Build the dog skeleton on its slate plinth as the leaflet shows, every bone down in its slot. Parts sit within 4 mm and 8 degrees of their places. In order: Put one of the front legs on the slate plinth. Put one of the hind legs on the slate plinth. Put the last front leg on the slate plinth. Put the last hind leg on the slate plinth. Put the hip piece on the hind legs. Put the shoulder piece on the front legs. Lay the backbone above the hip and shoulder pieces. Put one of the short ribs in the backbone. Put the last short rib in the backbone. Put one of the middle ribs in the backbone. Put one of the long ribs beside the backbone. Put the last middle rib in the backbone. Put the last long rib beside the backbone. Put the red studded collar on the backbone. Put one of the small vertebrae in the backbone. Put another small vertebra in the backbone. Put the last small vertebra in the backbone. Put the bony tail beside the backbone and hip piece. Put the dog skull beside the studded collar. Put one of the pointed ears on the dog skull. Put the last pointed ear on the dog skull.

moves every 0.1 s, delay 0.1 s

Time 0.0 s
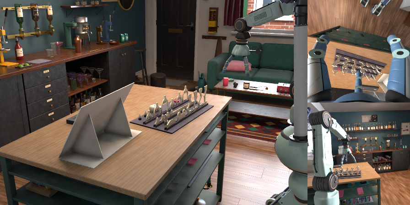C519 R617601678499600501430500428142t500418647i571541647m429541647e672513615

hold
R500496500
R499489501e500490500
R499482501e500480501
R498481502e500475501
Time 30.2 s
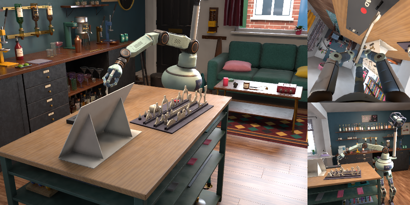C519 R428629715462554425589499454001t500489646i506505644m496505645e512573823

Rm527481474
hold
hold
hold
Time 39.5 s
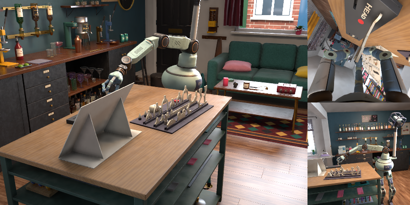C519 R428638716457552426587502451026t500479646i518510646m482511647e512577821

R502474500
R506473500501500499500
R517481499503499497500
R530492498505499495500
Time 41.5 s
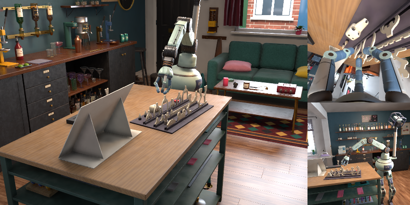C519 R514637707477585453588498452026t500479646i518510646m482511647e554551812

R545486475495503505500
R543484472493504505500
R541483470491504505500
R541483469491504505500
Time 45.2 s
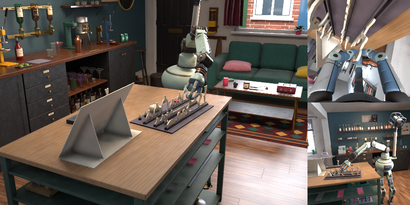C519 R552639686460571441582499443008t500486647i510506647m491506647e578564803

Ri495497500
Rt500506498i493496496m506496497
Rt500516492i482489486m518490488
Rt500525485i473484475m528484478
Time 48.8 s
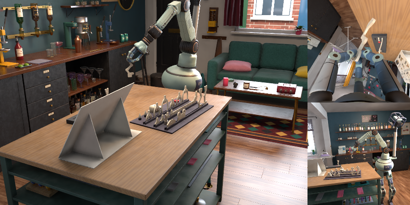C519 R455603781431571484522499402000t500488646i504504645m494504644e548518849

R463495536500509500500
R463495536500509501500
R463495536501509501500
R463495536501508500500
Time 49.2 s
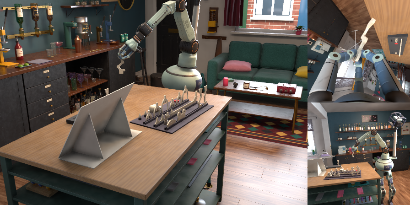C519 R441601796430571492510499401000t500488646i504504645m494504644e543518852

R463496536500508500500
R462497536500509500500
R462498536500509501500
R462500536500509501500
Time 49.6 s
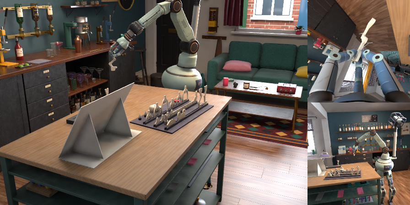C519 R423599814430571502496499400000t500488646i504504645m494504644e532521856

R462501537500509500500
R461503538500509500500
R461503538500509501500
R462503536501508501500
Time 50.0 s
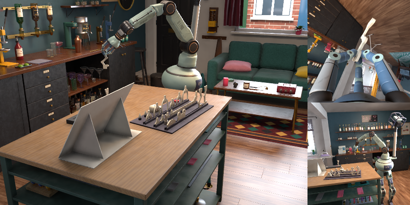C519 R406600830431571511483499401000t500488646i504504645m494504644e521526859

R462503537501508500500
R461503538500509500500
R461503537500509501500
R461503537500509501500
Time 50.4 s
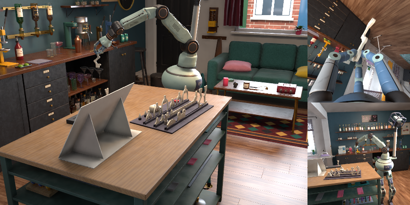C519 R389602847433571520470499404000t500488646i504504645m494504644e508535863

R462502537500508501500
R463502535500508500500
R468503531500507500500
R477502522501505501500
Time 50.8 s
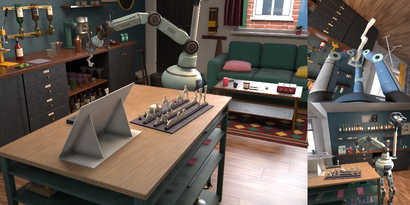C519 R373603863436572528459499409000t500488646i504504645m494504644e495550867

R485500514501503501500
R493500506500502501500
hold
hold
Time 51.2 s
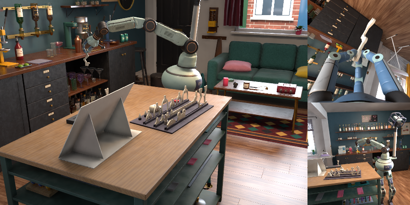C519 R368603868437571531455499411000t500488646i504504645m494504644e492555868

hold
hold
B498500500
B491500500
B481501500
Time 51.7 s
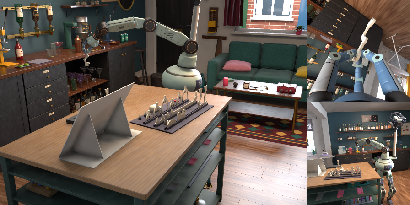C519 R368603868437571531455499411000t500488646i504504645m494504644e491555869

B470501500
B460501500
B452501499
B445501499
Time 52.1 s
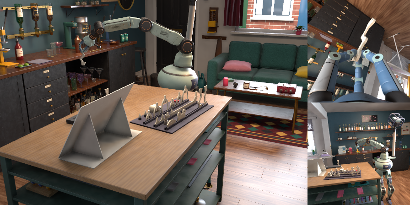C519 R358603874437571531455499411000t500488646i504504645m494504644e481555874

B440502500
B436502500
B433502500
B432502499
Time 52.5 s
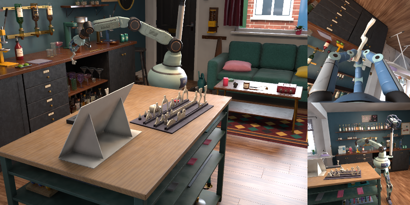C519 R332603888437571531455499411000t500488646i504504645m494504644e452555890

B433502499
B435501500
B439501500
B444501500
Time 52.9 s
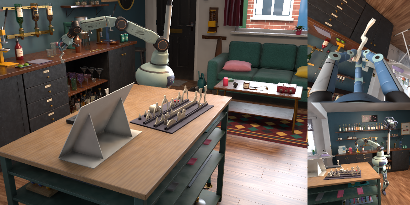C519 R306603903437571531455499411000t500488646i504504645m494504644e427555904

B451502499
B458502499
B467501500
B477500500
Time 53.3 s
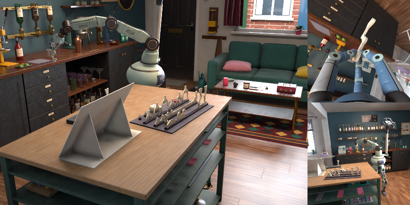C519 R288603913437571531454499411000t500488646i504504645m494504644e411555913

B487500500
B495500501
B497500505
B495500511
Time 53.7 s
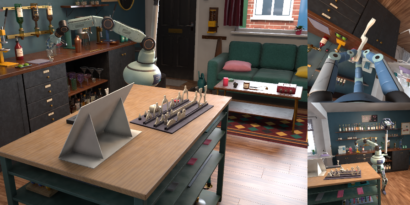C519 R284603915437571531455499411000t500488646i504504645m494504644e407555914

B491500519
B487500526
B484500532
B481500538
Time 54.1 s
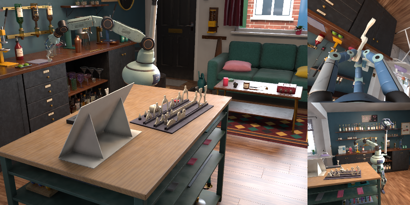C519 R282603903435571527460499408000t500488646i504504645m494504644e405555910

B478500545
B476499550
B474499556
B471499562
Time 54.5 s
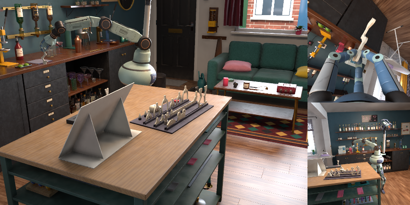C519 R279603879432571518473499404000t500488646i504504645m494504644e400555902

B469499566
B467499569
B465499573
B463498577
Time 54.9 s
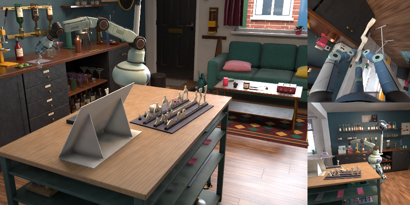C519 R282603843430571504493499400000t500488646i504504645m494504644e396555889

B462498580
B461498581
B460498585
B459497586
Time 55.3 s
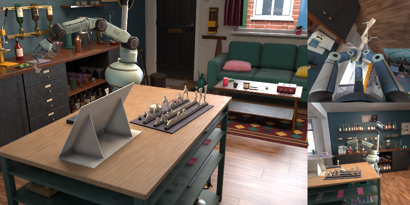C519 R293603806430571489514499401000t500488646i504504645m494504644e394555878

B459497585
B459498585
B460498584
B461498583
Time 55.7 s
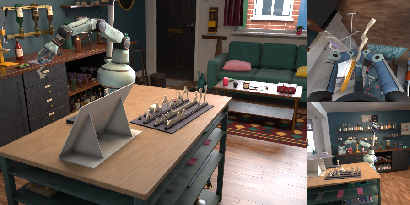C519 R319603762436571470542499409000t500488646i504504645m494504644e396555857

B462498582
B462498580
B464498576
B466498571
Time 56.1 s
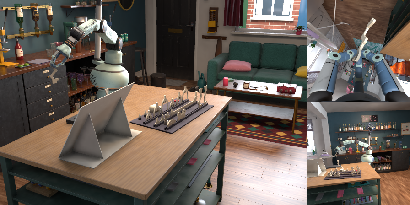C519 R347603734444571457561499421000t500488646i504504645m494504644e401555846

B467499569
B469499564
B472499560
B474499555
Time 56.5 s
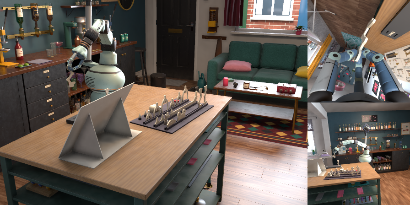C519 R382603712456571445577499436000t500488646i504504645m494504644e410555832

B477499549
B480500542
B483500536
B486500530
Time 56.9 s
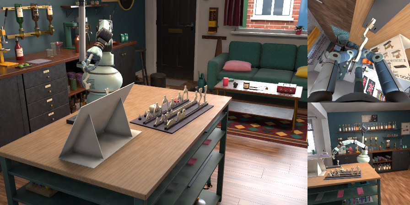C519 R406603703464571440585499448000t500488646i504504645m494504644e416555826

B488500524
B492500517
B495500510
B496500504
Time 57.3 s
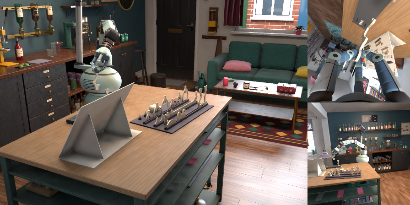C519 R417603700468571437589499454000t500488646i504504645m494504644e419555824

B489500500
B475499499
B460497499
B448497499
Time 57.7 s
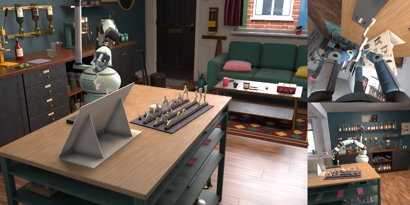C519 R416602697468571437589499454000t500488646i504504645m494504644e417555820

B444497499
B446497500
B453497500
B464498500
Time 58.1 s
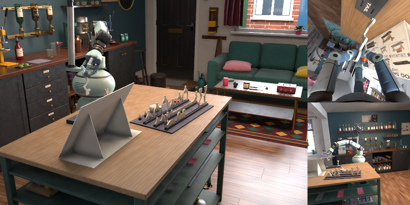C519 R404603672468571437589499454000t500488646i504504645m494504644e405555794

B479499500
hold
hold
hold
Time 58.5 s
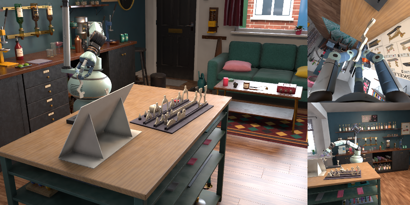C519 R401604665468571437589499454000t500488646i504504645m494504644e403555789

hold
hold
hold
hold
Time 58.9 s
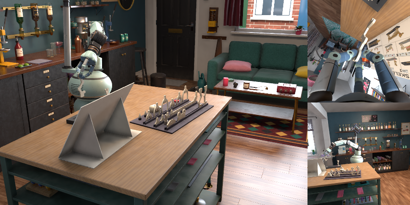C519 R401603665468571437589499454000t500488646i504504645m494504644e403555789

hold
hold
hold
R500506499
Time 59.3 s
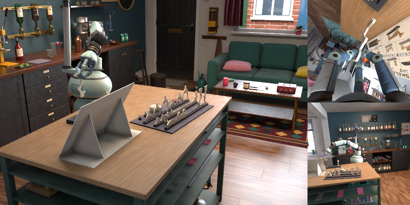C519 R401603665468571437589499454000t500488646i504504645m494504644e403555789

R499512498
R498522495
R498530493500499500500
R497537492
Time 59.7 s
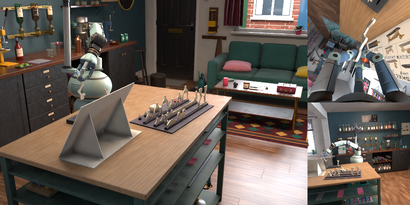C519 R401610664468571437589499454000t500488646i504504645m494504644e403559787

R497538492
R497537493
R498533494
R499524496500499501500
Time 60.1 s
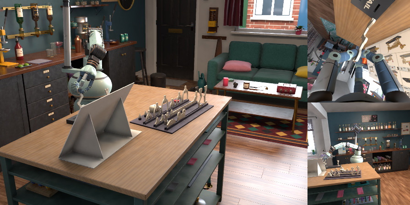C519 R400626661468571437589499454000t500488646i504504645m494504644e402568783

R500515499
R500506500
hold
hold
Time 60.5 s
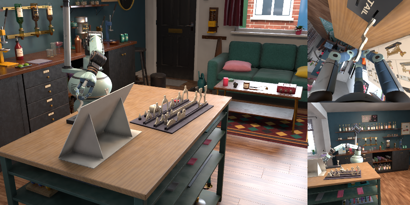C519 R400631660468571437589500455000t500488646i504504645m494504644e403570783

hold
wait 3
R503504502501500502500
R506507503502500504500
R508508504502500504500
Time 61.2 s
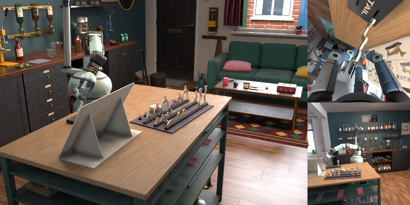C519 R400632660467571438589502455000t500488646i504504645m494504644e404572783

R507507503501500503500
R503505502
R500505501
R500504500
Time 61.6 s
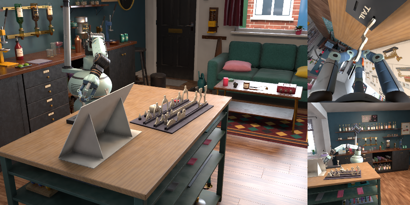C519 R402635661465571439589506455000t500488646i504504645m494504644e405573783

hold
R502501499
R502501499
R503501499
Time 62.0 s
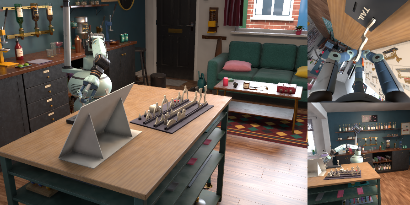C519 R403636661465571439589506455000t500488646i504504645m494504644e406575782

hold
R499501500
R496503501499500499500
hold
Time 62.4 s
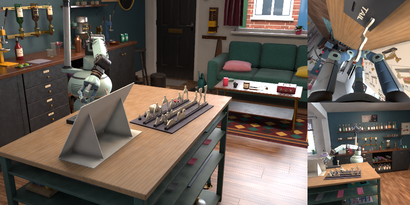C519 R403637661465571439589506455000t500488646i504504645m494504644e405574782

R499501501500500499500
hold
hold
R498502501500500499500
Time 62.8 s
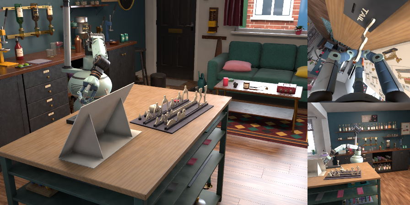C519 R403637661465571438589504455000t500488646i504504645m494504644e405574782

R497504501499500498500
R497505501499500498500
R498505501499500498500
R499505501
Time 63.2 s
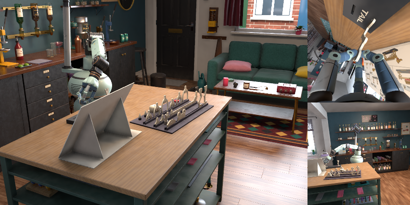C519 R402639662467571438589502455000t500488646i504504645m494504644e404572783

hold
hold
R500501500
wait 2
Rt500513494i485490489m515491490
Rt500501500i499500500m501500500
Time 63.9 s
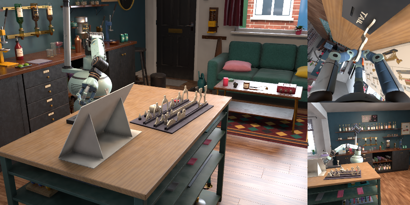C519 R401640662468571437589501455000t500488646i504504645m494504644e404572783

Rt500498500i502501500m498501500
Rt500496500i503502500m497502500
Rt500492500i511505500m492504500
Rt500490500i511505500m491505501
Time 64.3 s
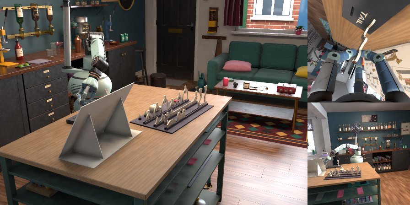C519 R401640662468571437589501455006t500485646i506505646m492505645e404572783

Rt500495500
Rt500500501m495503501
Rt500502500i503501501
hold
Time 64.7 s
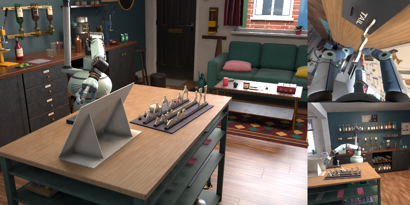C519 R401640662468571437589501455025t500478647i517510646m483510646e404572783

hold
hold
R500498500
R500494500
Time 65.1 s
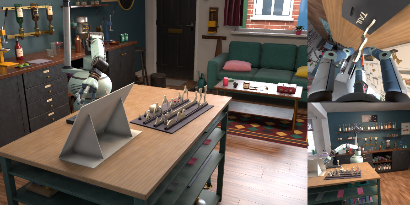C519 R401640662468571437589501455026t500479646i518510647m482511646e404572783

R500487500
R500479500
R501475503
R504474507500499500500
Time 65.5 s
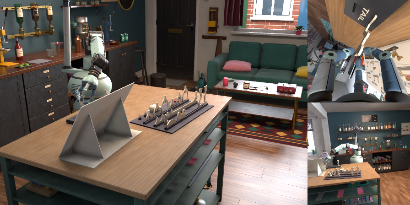C519 R401635662468571437589501455026t500479646i518510647m482511646e404569783

R510479516500498500500
R517484527500496500500
R523491538500494500500
R527496544500493500500
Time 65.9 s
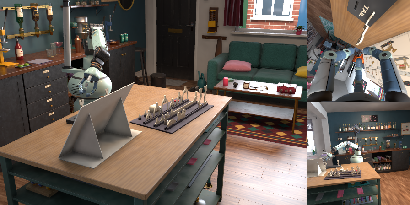C519 R407625671471570435591501459026t500479646i518510647m482511646e406551793

R529498547501493500500
R529499547501493500500
R529499547501493500500
R529499547501493500500
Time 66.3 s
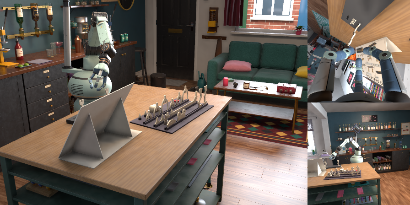C519 R418624688477570433595501468026t500479646i518510647m482511646e410539803

R529499547501493500500
R529499547500493500500
R528499546500493500500
R529499547501493500500
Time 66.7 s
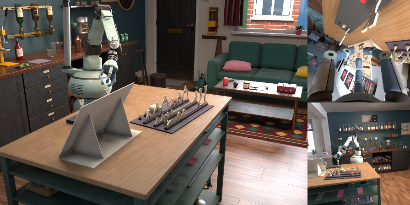C519 R433624711485570430598501480026t500479646i518510647m482511646e415527820

R529499547501493500500
R529499547501493500500
R529498546501493500500
R529498546500492500500
